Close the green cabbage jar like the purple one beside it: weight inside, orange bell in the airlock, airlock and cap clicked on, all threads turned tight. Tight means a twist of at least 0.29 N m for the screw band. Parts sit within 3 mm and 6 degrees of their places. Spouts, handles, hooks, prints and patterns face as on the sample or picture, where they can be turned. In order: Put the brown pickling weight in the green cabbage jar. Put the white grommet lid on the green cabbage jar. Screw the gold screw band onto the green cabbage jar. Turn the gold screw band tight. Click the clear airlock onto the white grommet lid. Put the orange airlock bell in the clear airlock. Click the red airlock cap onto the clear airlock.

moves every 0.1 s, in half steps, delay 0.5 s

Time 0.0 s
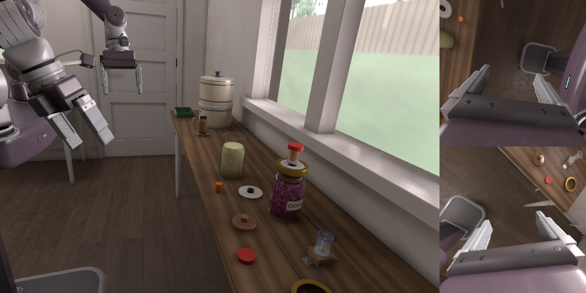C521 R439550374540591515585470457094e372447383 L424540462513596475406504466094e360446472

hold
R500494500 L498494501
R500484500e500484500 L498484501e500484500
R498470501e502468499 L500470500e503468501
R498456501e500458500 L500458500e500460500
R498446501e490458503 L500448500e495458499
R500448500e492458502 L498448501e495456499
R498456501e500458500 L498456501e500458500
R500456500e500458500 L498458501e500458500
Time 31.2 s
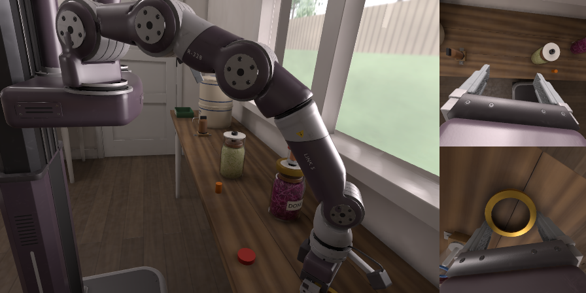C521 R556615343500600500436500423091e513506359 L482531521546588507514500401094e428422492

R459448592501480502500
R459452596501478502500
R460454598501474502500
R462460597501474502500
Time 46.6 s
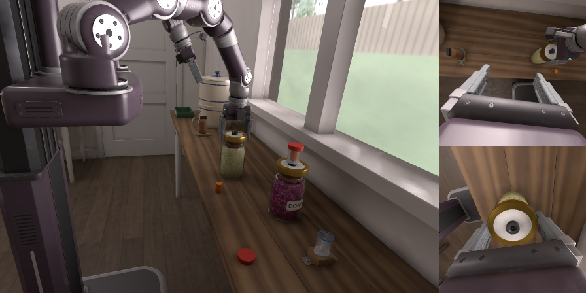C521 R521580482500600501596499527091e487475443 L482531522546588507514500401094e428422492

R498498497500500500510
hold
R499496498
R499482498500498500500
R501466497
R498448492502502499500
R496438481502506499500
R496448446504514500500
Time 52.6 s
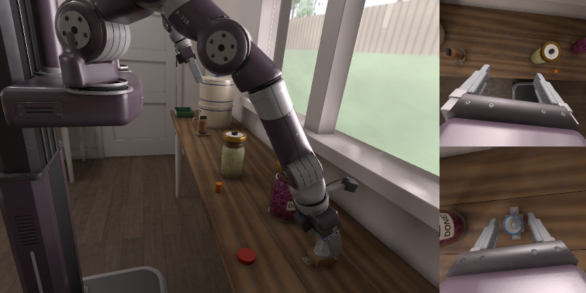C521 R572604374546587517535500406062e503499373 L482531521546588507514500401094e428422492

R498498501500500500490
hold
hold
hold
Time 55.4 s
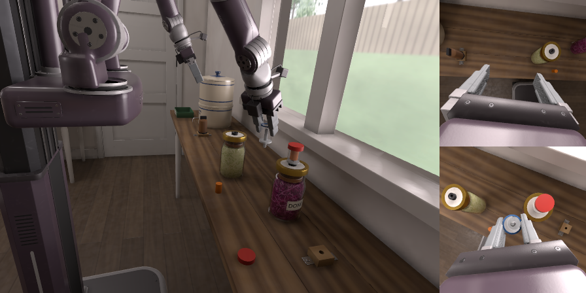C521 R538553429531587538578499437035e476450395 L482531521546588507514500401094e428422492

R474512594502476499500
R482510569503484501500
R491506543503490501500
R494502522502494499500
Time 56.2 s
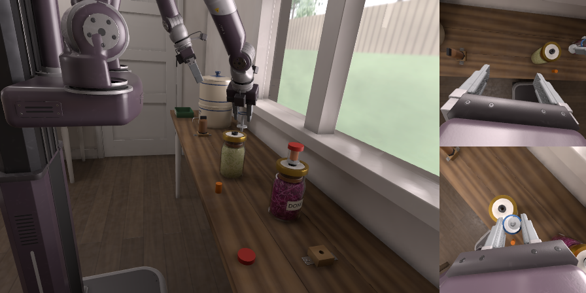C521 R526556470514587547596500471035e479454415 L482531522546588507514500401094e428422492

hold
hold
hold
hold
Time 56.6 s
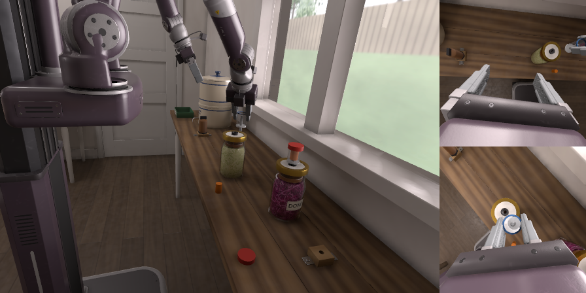C521 R525556472513587548596500473035e479455416 L482531521546588507514500401094e428422492

R500500496
hold
R500498496
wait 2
R493498509
R489500521e494506510
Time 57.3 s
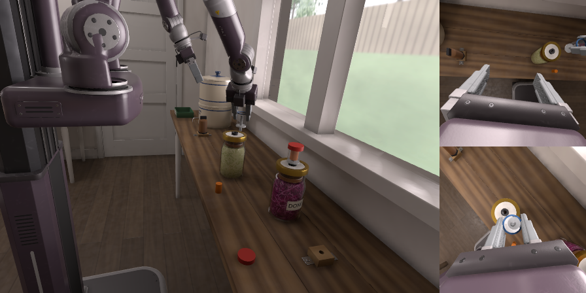C521 R525556472513587548596500473035e480455416 L482531521546588507514500401094e428422492

R485502534e494510517
R482502541
R485508537
R488514526
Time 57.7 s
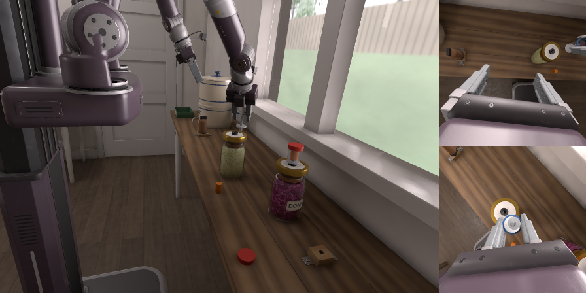C521 R526556472513587548596500473035e480455416 L482531521546588507514500401094e428422492

R494516513
R497514502
hold
hold
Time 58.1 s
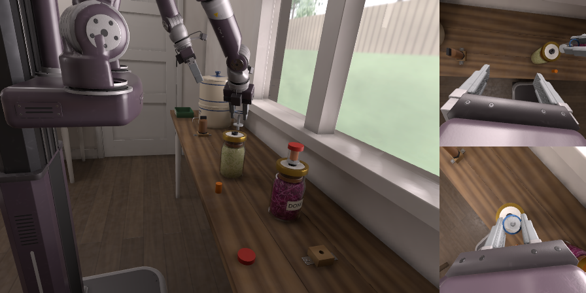C521 R523557479513587547596500473035e478456420 L482531521546588507514500401094e428422492

R499498498
hold
hold
hold
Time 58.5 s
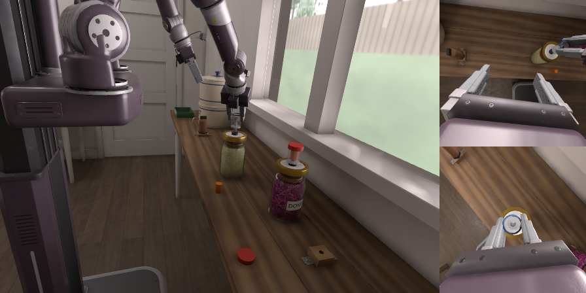C521 R521561483513587548596500473035e479459423 L482531522546588507514500401094e428422492

hold
R499498498
R499502498
R499504498
R499506498
R499508498
R499510498
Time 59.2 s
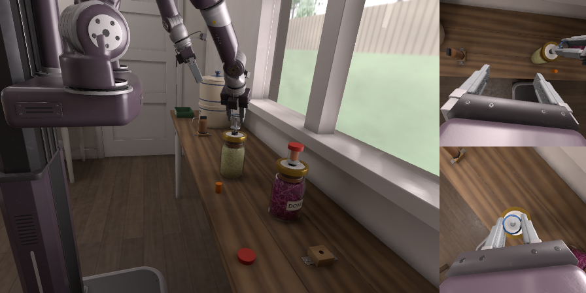C521 R521561483513587548596500473035e479460423 L482531522546588507514500401094e428422492

R499510498
R498510497
R498510497
R501510497
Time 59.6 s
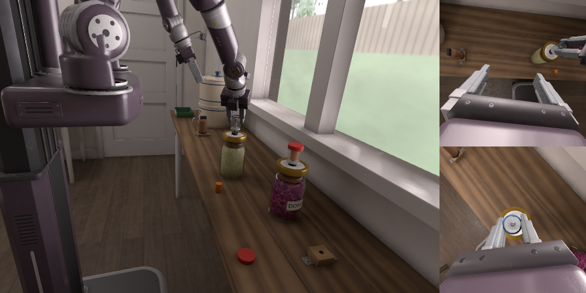C521 R521562483513587548596500473035e479461423 L482531522546588507514500401094e428422492

R498512497
R498516497
R498522497
R498524497
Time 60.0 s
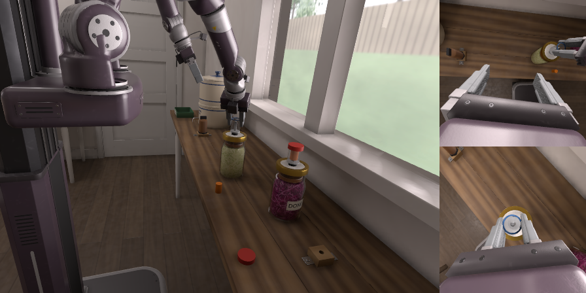C521 R521565483513587548596500473035e479463424 L482531522546588507514500401094e428422492

hold
hold
R500516496
R498512497
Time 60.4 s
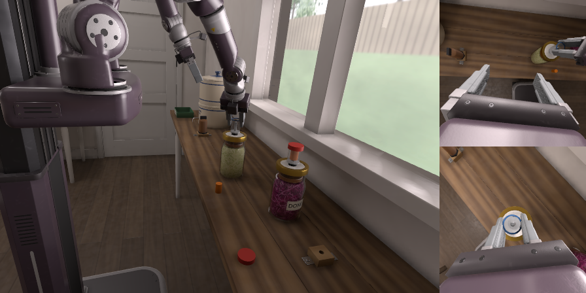C521 R521565483514586549596500473035e479464424 L482531521547588507514500401094e428422492

R498508497
R498506497498500501521
R498504497
hold
hold
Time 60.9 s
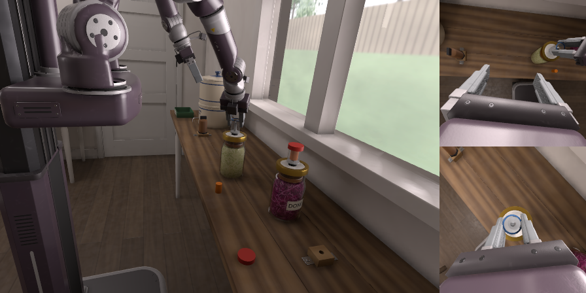C521 R521565483514586549596500473035e479464424 L482531521547588507514500401094e428422492

R498494497
R499482498
R499466498
R496448493
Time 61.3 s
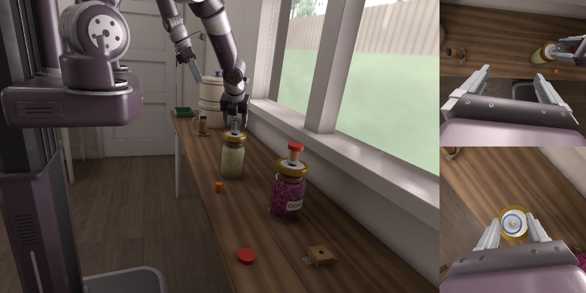C521 R521566483513587548596500473056e480464424 L482531522546588507514500401094e428422492

R492446482
R482480450498504501500
R472522421497508502500
R468556414497508502500
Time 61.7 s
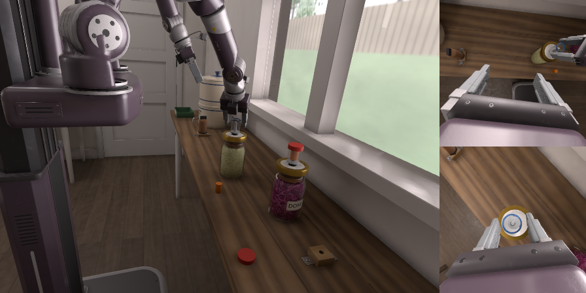C521 R521565483513587548596500473056e479463424 L482531521546588507514500401094e427422492

R469574421497508502497
R473582427495508503500
R475586434494508501497
R477592442494508501500e502560487
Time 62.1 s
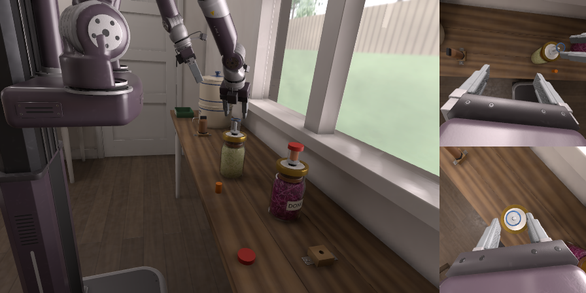C521 R520556478514587547596500472056e476455420 L482531522546588506514500401094e428422492

R479594445496506500497e519556500
R480592451496506500500e527556507
R485586460496506500500e527558507 Le500500500
R491566473e519548505
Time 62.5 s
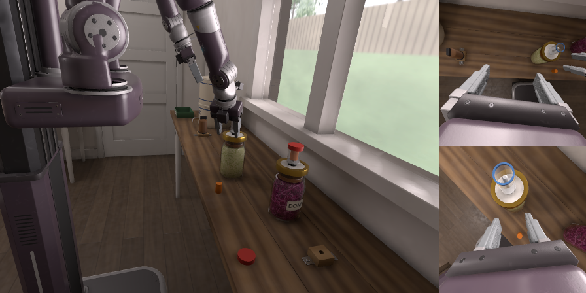C521 R513571462515588544594501466053e472463412 L482531521546588507514500401094e428422492

R494542485e511536503
R496520493e505518501
Re504506502
hold
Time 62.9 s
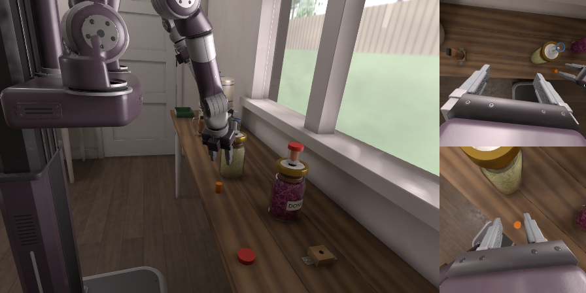C521 R509591450516590540592501462047e475476411 L482531521546588507514500401094e427422492

hold
hold
R501506502
R505514504502500499500
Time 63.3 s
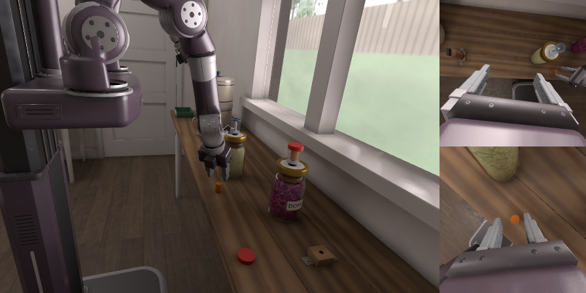C521 R507602446516591539592500460047e478484412 L482531521546588507514500401094e427422492

R506522506e514522508 Le501500502
R506528506502502499500e517526513
R505526504e513524511 Le501500502
R501516502e508518505
R500508500
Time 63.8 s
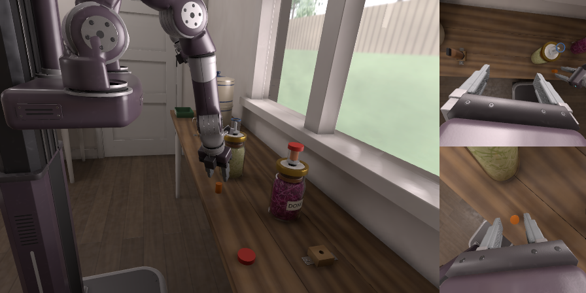C521 R508603447517591539592500460047e479485412 L482531521546588507514500401094e427422492

hold
R499498498
R497498499500500500460
R499498498500500500460
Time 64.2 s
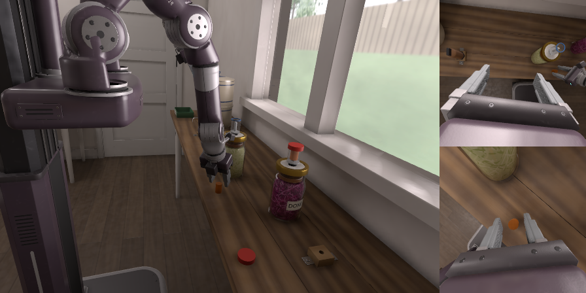C521 R509608448517590540591500460047e482490414 L482531521546588507514500401094e427422492

R499498498500500500474
hold
hold
hold
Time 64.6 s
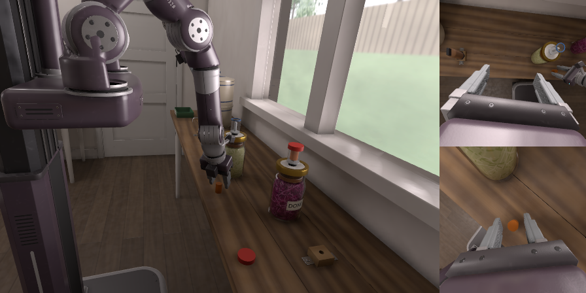C521 R509610448518590540591500459047e482491414 L482531521546588507514500401094e427422492

R499484498
R499466498
R499446503500498500500
R500426507500496500500
R504412514500496500500
R509406523501494502500
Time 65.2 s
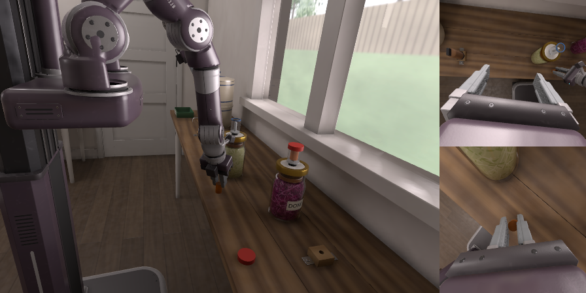C521 R509610448517590540591500459021e482491414 L482531521546588507514500401094e427422492

R511406531501492502500
R512408537500492500500
R515412540500494500500
R516414542501492502500
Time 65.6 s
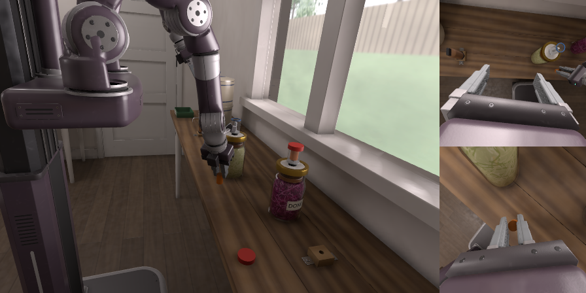C521 R509599449517590540592500461021e481481414 L482531521546588507514500401094e427422492

R518416545501492502500
R519418547500492500500
R517422548500492500500
R516434542501494502500
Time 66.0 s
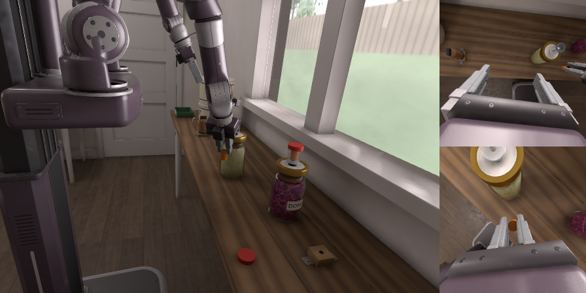C521 R512578455516590541594500465021e481462416 L482531521546588507514500401094e427422492

R511450531
R507470519
R503482510502498499500
R502490503
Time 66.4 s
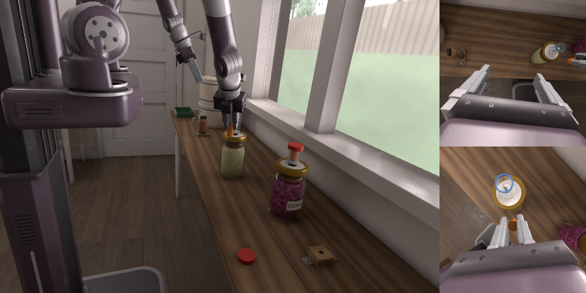C521 R517560465513590542595500470021e482447420 L482531521546588507514500401094e427422492

hold
hold
hold
hold
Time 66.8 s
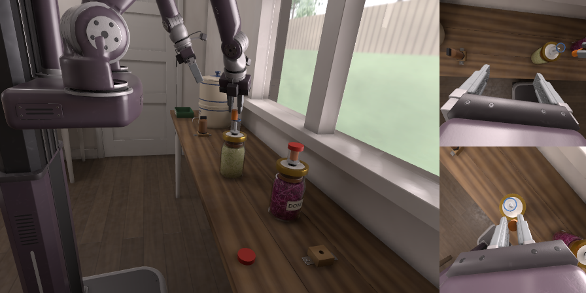C521 R519549472512590542596500473021e481441422 L482531522546588507514500401094e427422492

hold
R500498512
R505498527
R507502543
R507508551
R506514538
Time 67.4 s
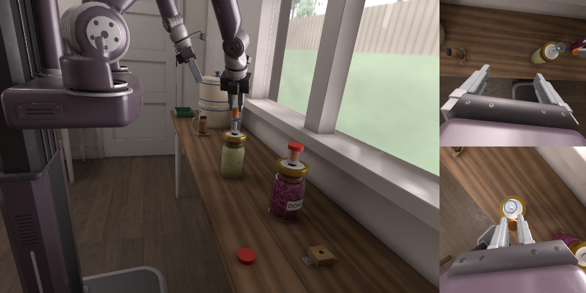C521 R520548473512590542596500473021e481440422 L482531522546588507514500401094e427422492

R502518520
R501522506
R500526500
R499528498
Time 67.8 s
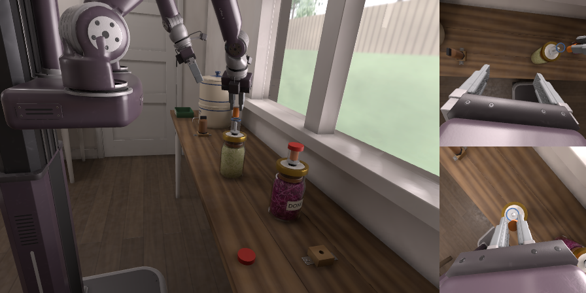C521 R521549480511590542596500473021e482442425 L482531521546588507514500401094e427422492

R499524498
R498514497
hold
hold
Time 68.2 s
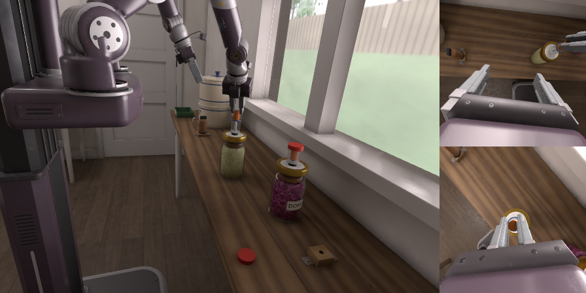C521 R522554485511590542596500473021e483447429 L482531522546588507514500401094e427422492

R498498497500500500510
hold
hold
hold
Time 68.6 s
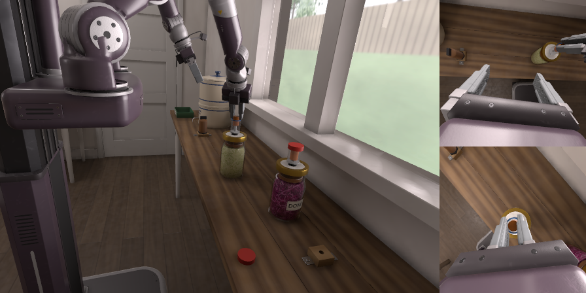C521 R522558485512590542596500473021e485451431 L482531522546588507514500401094e427422492

hold
R499494498
R499490498
hold
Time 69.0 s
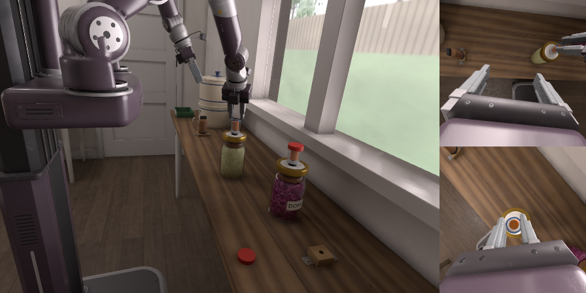C521 R522558485512590542596500473031e485451431 L482531522546588507514500401094e427422492

hold
hold
hold
R497484495
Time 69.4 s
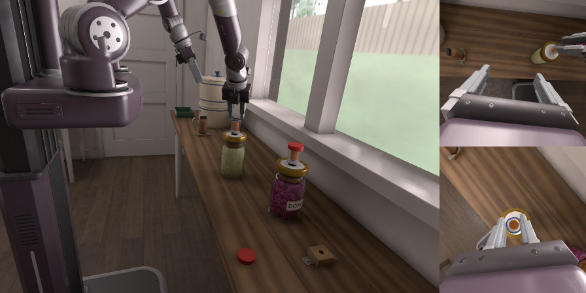C521 R522558485512590542596500474031e485450431 L482531522546588507514500401094e427422492

R499470487500502500500
R500478456500508500500
R500494426500512500500
R502512406500516500500
R503526398500518500504
